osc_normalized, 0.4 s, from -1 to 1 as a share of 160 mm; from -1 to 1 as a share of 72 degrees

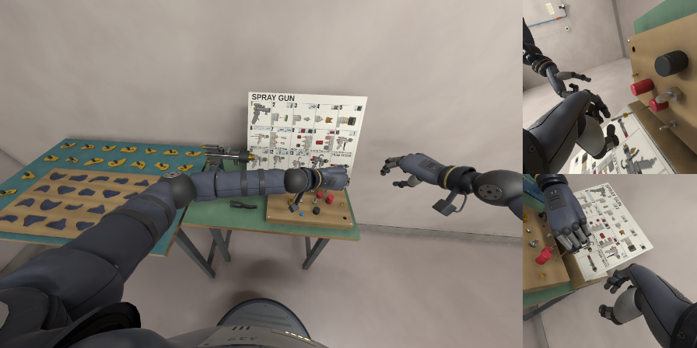R 546 -362 972, 41 1 -91, 72 61 33, 30, tips 15 24 125, 24 69 126, 6 69 125, -10 40 66, -22 39 59. L 576 -196 930, 86 -29 -42, 32 95 0, 5, tips 17 -32 106, 18 -61 108, 6 -43 74, -10 -40 66, -21 -39 60. Base. Camera 129 9 1395, 67 8 -74, 12 -99 0

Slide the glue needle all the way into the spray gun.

[0.000, 0.000, 0.000, 0.000, 0.000, 0.000, 0.37, 0.000, 0.000, 0.000, 0.000, 0.000, 0.000, 0.000, 0.000, 0.000, 0.000, 0.000, 0.000, 0.000, 0.000, 0.000, 0.003, 0.001, -0.066, 0.000, 0.000, 0.000, 1.00, 0.000, -0.032, 0.000, 0.011, 0.049, 0.002, 0.000, 0.000, 0.000, 0.000, 0.000, 0.000, 0.000, 0.000, 0.000, 0.000, 0.000, 0.000]
